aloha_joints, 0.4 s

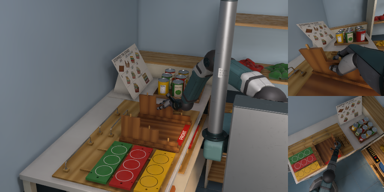R joints -45 75 77 -34 64, 558 555 91, 3 80 -60, 100 -1 4, 6, tips 19 36 124, 24 56 126, 4 57 125. Torso joints 805. Base. Camera -1170 61 969, 86 30 -41, 33 -94 1
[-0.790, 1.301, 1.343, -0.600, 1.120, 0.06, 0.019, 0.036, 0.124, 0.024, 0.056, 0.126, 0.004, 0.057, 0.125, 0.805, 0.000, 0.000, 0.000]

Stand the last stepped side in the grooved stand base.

[-0.795, 1.335, 1.305, -0.591, 1.119, 0.00, 0.018, 0.065, 0.110, 0.020, 0.037, 0.116, 0.005, 0.046, 0.120, 0.804, 0.000, 0.000, -0.001]
